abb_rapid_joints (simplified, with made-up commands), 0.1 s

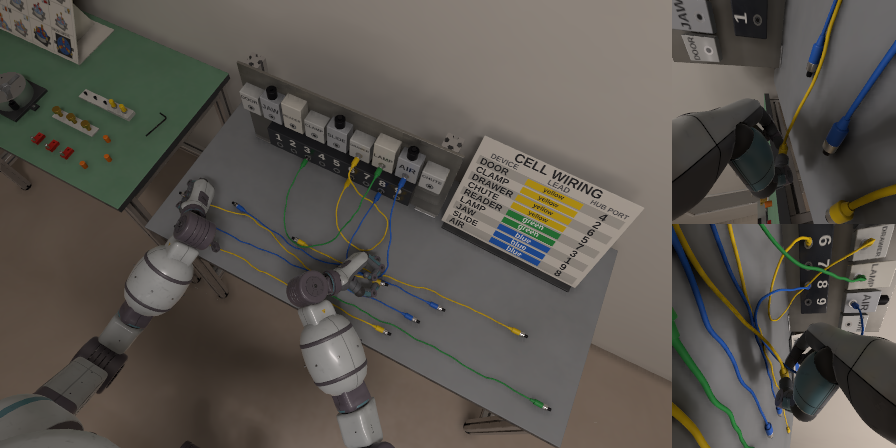R joints 60 22 -47 103 -24 -98 12, 769 -193 46, 14 -78 -62, 99 11 8, 0, tips 24 44 133, 27 74 136, 8 54 82. L joints 43 21 -9 105 -28 -80 -9, 747 454 46, 1 80 -61, -100 -3 -7, 0, tips 24 -43 133, 27 -73 135, 9 -54 81. Torso joints 441. Base. Camera 365 -266 1279, 37 20 -91, 46 -89 0
T_ROB_R: MoveAbsJ [60.1,22.2,-46.8,103.0,-24.2,-97.7,12.1], v10, fine, tool0;
T_ROB_R: g_MoveTo 0.0;
T_ROB_R: Set_thumb [24.1,43.8,132.8];
T_ROB_R: Set_index [27.2,73.7,135.6];
T_ROB_R: Set_middle [8.5,54.1,81.5];
T_ROB_L: MoveAbsJ [42.7,21.0,-8.7,105.4,-28.2,-79.7,-8.8], v10, fine, tool0;
T_ROB_L: g_MoveTo 0.0;
T_ROB_L: Set_thumb [23.8,-43.1,132.6];
T_ROB_L: Set_index [26.8,-73.0,135.1];
T_ROB_L: Set_middle [8.9,-53.6,80.9];
Set_torso [441.3];
Set_base [0.0,0.0,0.0];

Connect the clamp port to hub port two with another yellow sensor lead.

T_ROB_R: MoveAbsJ [60.2,22.1,-46.8,103.1,-24.2,-97.9,12.0], v20, fine, tool0;
T_ROB_R: Set_thumb [24.6,48.8,130.6];
T_ROB_R: Set_index [28.1,67.7,133.0];
T_ROB_R: Set_middle [8.5,55.1,79.2];
T_ROB_L: MoveAbsJ [42.9,20.9,-8.7,105.5,-28.3,-80.0,-9.0], v30, fine, tool0;
T_ROB_L: Set_thumb [24.2,-47.8,130.5];
T_ROB_L: Set_index [27.8,-67.0,132.3];
T_ROB_L: Set_middle [8.9,-54.6,79.6];
Set_base [0.2,0.0,0.0];
